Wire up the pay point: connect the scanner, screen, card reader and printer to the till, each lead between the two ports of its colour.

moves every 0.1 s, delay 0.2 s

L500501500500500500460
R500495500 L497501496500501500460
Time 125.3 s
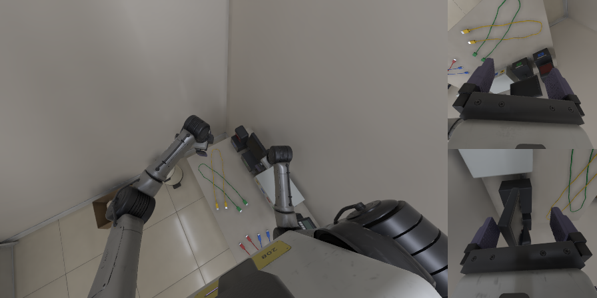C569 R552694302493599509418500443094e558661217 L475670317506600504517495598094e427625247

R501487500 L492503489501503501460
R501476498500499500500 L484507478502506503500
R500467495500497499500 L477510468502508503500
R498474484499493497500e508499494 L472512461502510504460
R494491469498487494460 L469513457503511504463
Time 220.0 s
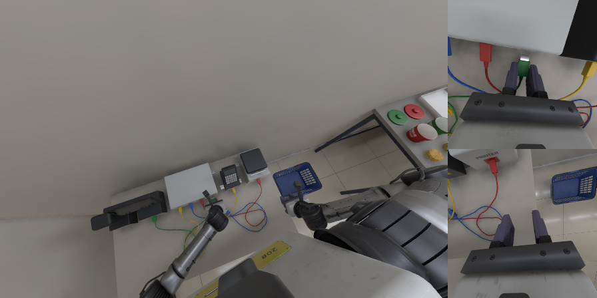C569 R574697257486591540594500533036e644609260 L483723254485590541595500533019e440661173

hold
L498499504501499500500
L497499508
L496499512501500500500
L496499513501500501500
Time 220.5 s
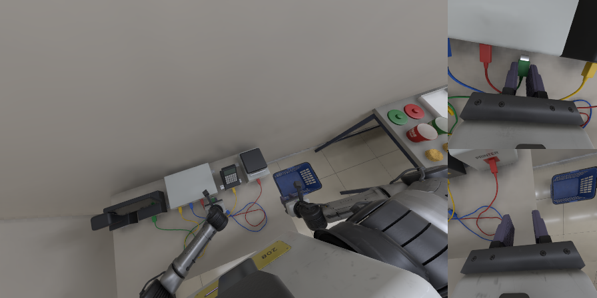C569 R574697257486591540594500533036e644609260 L483722254485590541594500533019e440661173

L494499516502500501500
L493499519503500501500
hold
hold
hold
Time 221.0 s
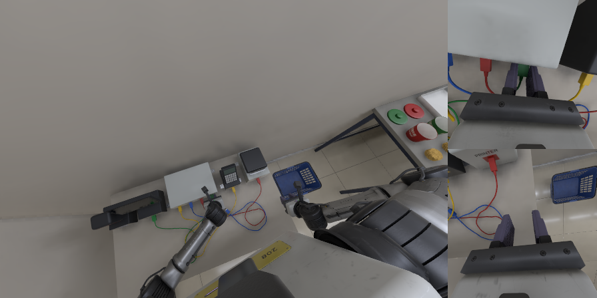C569 R574697257486591540594500533036e644609261 L482722258485590541594501533019e441661177

L496499510
L498499506502500500500
L499499502501500500500
L500500498500500500500
L501500497
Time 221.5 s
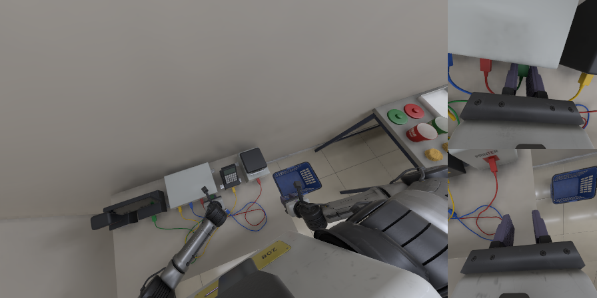C569 R574697257486591540594500533036e644609261 L482722258485590541594500533019e441661176

hold
hold
L500500499500500500521
L500500500
hold
hold
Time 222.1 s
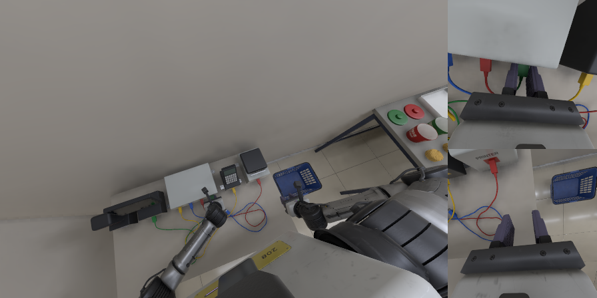C569 R574697257486591540594500533036e644609260 L482722258485590542594500533019e441661175

hold
hold
hold
hold
L501493497
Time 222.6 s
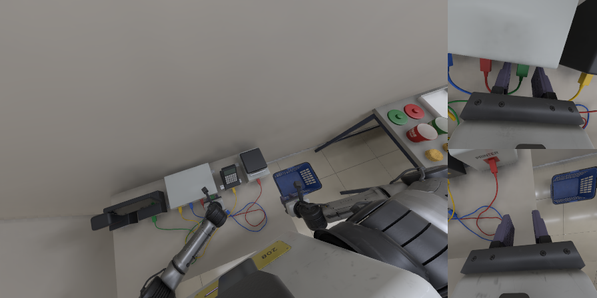C569 R574697257486591540594500533036e644609260 L482722258485590542594500533040e441661175

L502485494e494499496
L505477489500499500500
L509474486500497500490
L518481481499491500500
L524493479500486500500
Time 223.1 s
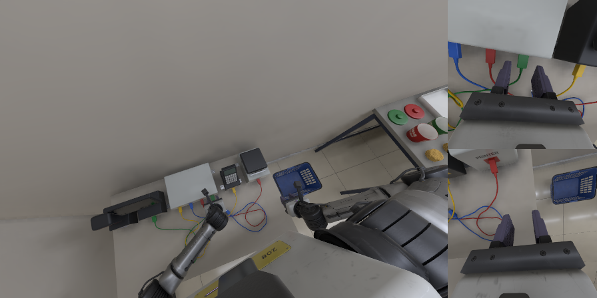C569 R574697257486591540594500533036e644609260 L483715255485590542594500534040e440661173

L529503480500483500500
L528510481500483500500e536502491
L527513483500483500500
L524512485500485500500
L519509488500488500500
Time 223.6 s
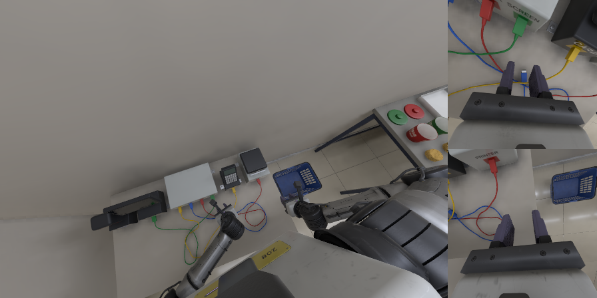C569 R574697257486591540594500533036e644609260 L496715244475590536582500557030e454662166

L513506492500491500500
L507503496
hold
L500500500500500500500
hold
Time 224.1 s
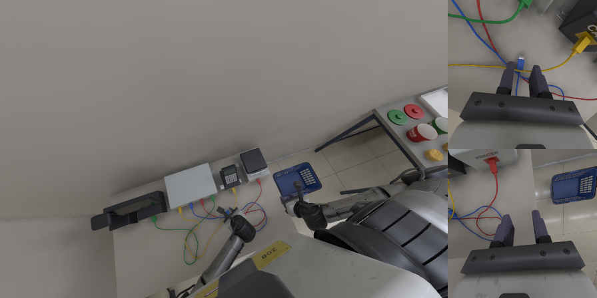C569 R574697257486591540594500533036e644609260 L504718240469590531571500570030e466662164

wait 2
L496506504500500500497
L492512508
L490517510
L492521508
L495523504
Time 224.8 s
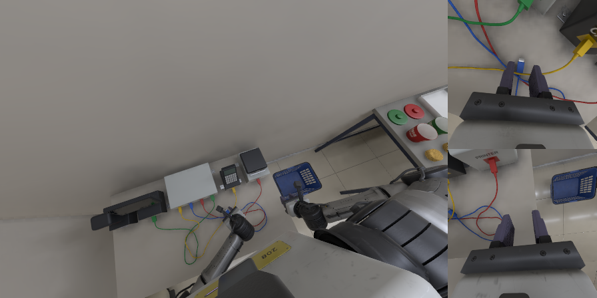C569 R574697257486591540594500533036e644609260 L502721241469590531571500570026e466662165

L499521501e499501508
L503515498
L505509495
L507504492
L507502491
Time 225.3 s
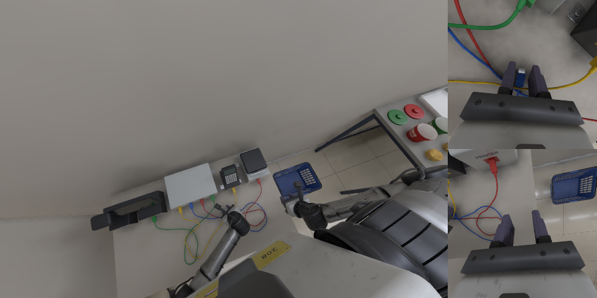C569 R574697257486591540594500533036e644609260 L500731243469590531571500570027e466662169

L507501492
L506501493
L505501495
hold
hold
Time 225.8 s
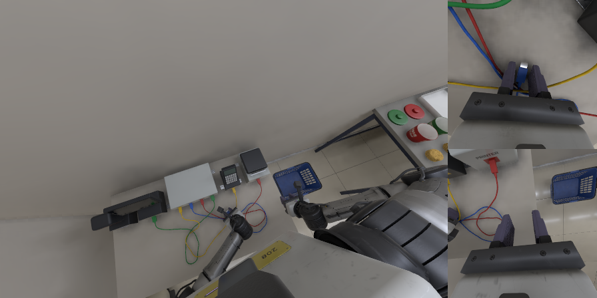C569 R574697257486591540594500533036e644609260 L503732240469590532571500570027e468662167

L502501498500500500473
hold
hold
hold
hold
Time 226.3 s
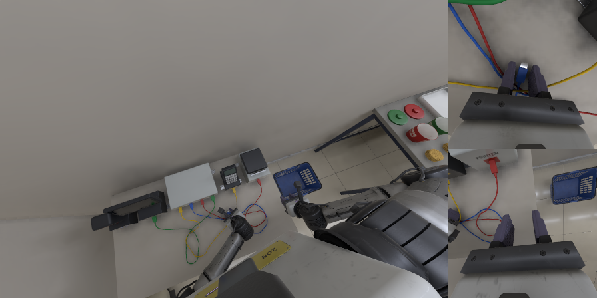C569 R574697257486591540594500533036e644609260 L504732239468589532571500570025e468662167

hold
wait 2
L499495503500503500500
L498489507500507500500
L496485513500509500500
L495487516500509500500
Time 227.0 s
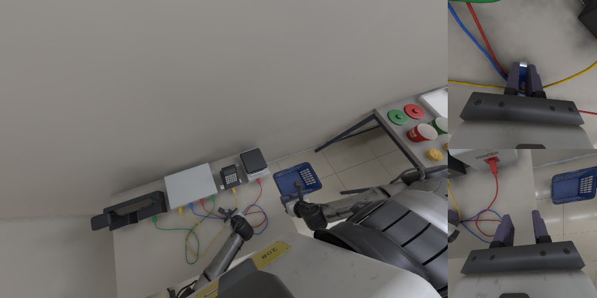C569 R574697257486591540594500533036e644609260 L504731240469590532572500569015e468662167

L495498516500506500500
L495510513500503500500e495501514
L497514508
L498512505500500500510
L500507501500500500507
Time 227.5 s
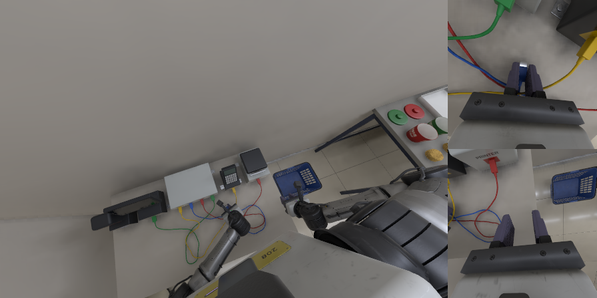C569 R574697257486591540594500533036e644609260 L502728246473590535580500560015e463663171

hold
hold
hold
L502501497
L504501494500500500478
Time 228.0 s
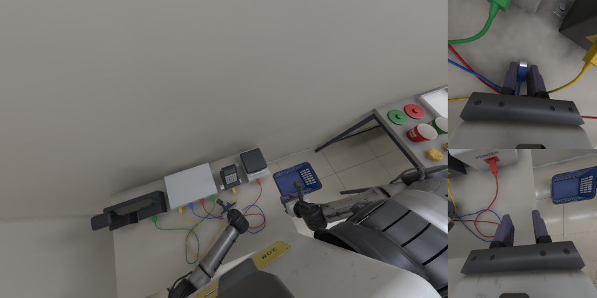C569 R574697257486591540594500533036e644609260 L502732248473590536580500560021e464663173

L505501494
hold
hold
hold
hold
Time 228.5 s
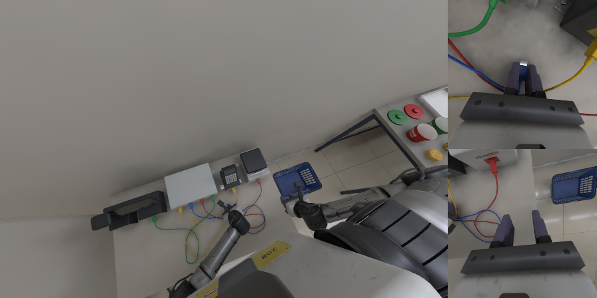C569 R574697257486591540594500533036e644609260 L503732246473589536580500560015e464663172

L500501499500500499521
hold
hold
L500501499499500500500
L500501499
hold
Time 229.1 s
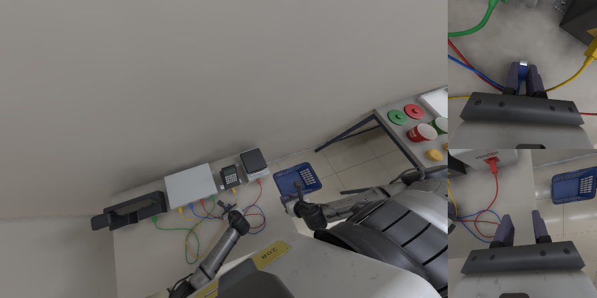C569 R574697257486591540594500533036e644609260 L503732246474590536580499560022e464663172

hold
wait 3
L500501498500500500488
L501500497
L502501495
L503501495
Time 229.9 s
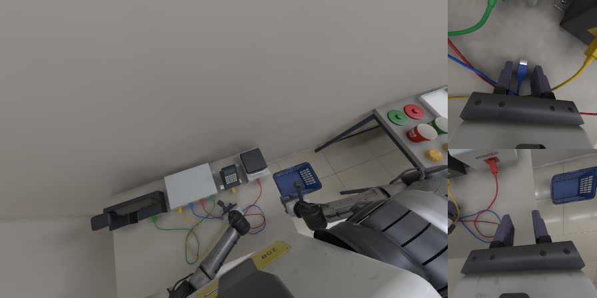C569 R574697257486591540594500533036e644609260 L503732246474590536580500560035e464663172

L503501496
hold
hold
L501501499500500500471
hold
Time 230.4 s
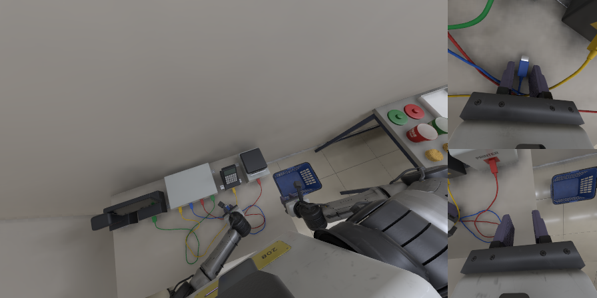C569 R574697257486591540594500533036e644609260 L504732245474590536580500560029e465663171

L500501500
hold
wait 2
L499492500
L499482500
L498469500e493500493
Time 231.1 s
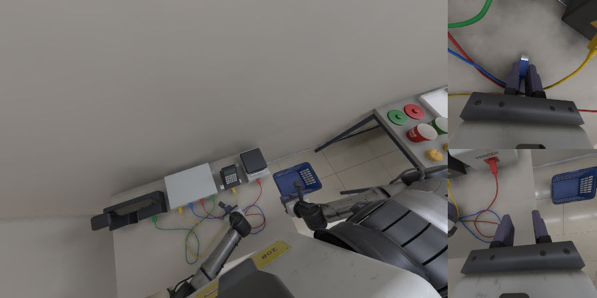C569 R574697257486591540594500533036e644609260 L504732244474590536580500560015e465663171

L494461499e489500490
L482460495500501500500e480498486
L468466491500502500500e470496482
L455478489500503500500e460494481
L449490487500503501500e455492480
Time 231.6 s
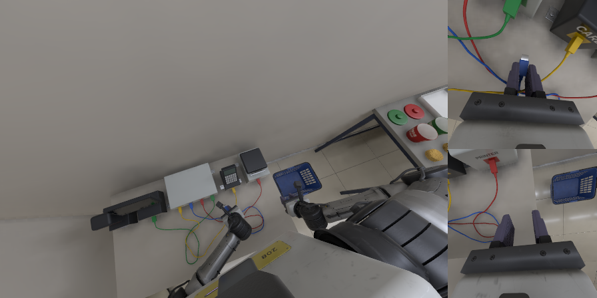C569 R574697257486591540594500533036e644609260 L501716243474590536581500559015e459662166

L447497487500503501500e453489481
L447499486500503500500e453485481
L446499486500504500500e452482481
L446499486500504500500e453479482
L447499486500504500500e454476484
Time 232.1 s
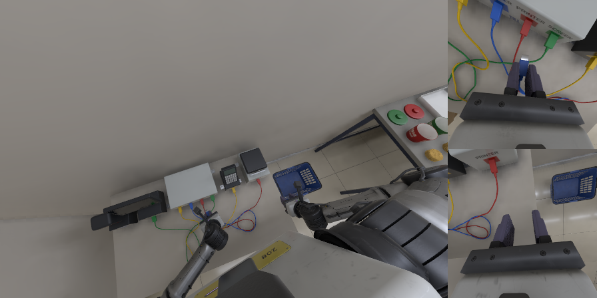C569 R574697257486591540594500533036e644609260 L475710237476590537584500555015e437657156

L447499487500503500500e456473485
L447499486500503500500e458471486
L447499486500503500500e460469487
L447499486500504501500e462467488
L446499486500504501500e464465490
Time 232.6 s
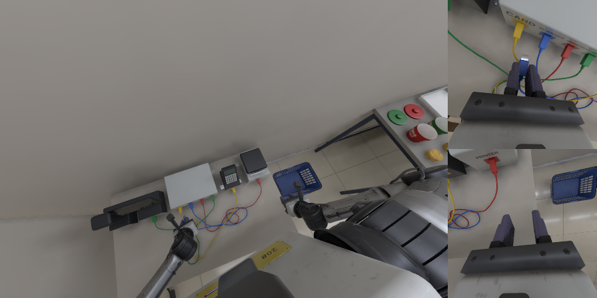C569 R574697257486591540594500533036e644609260 L450710230478590538587500550015e413644147

L447499486500504500500
L447498486500503500500
L448498486500503500500
L448499486500503500500
L447499486500504500500
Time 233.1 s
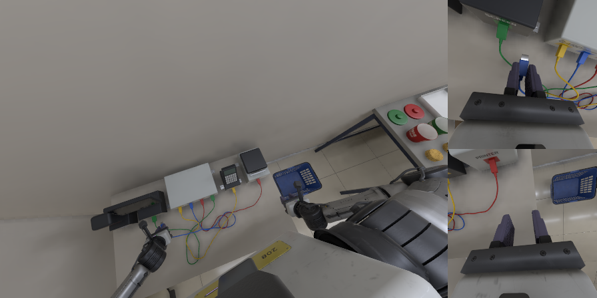C569 R574697257486591540594500533036e644609260 L422709223481590540590500543015e395626142

L447499486500504500500
L447499486500503500500
L448499486500503500500
L451499487500503500500
L458499488500503500500
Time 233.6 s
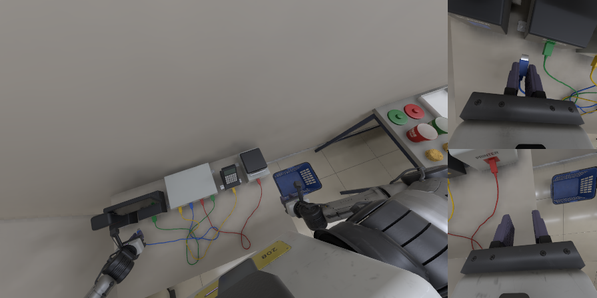C569 R574697257486591540594500533036e644609260 L392709215484590541593500537015e384609140

L468499492
L478499494499501501500
L489500497499501501500
hold
hold
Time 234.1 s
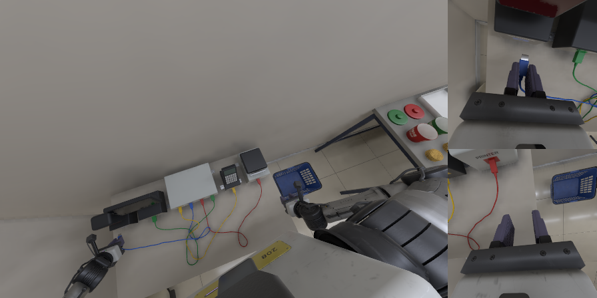C569 R574697257486591540594500533036e644609260 L372708209485590542594500534015e380601141

hold
hold
L500506501
L500513501501500499500
L499520502
L498524503501500500500
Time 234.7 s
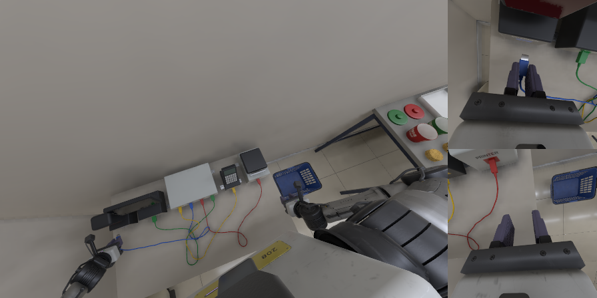C569 R574697257486591540594500533036e644609260 L371709209485590541594501533015e380602142

L498525506
L498523507
L497515509
L496506510
L497501507501499500500
